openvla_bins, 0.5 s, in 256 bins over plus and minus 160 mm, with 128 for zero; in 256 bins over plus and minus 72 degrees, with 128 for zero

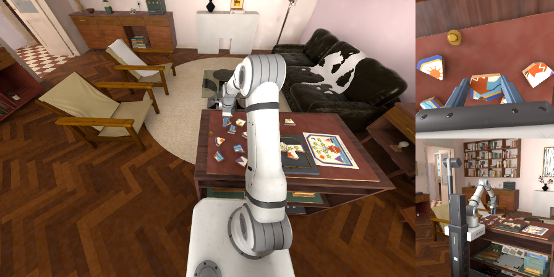R 112 -111 892, 0 62 79, 13 -78 61, 59. Base. Head 3 52. Camera 1530, 0 -62 -78

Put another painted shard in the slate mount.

199 165 94 128 156 163 127 128 128 128 128 128
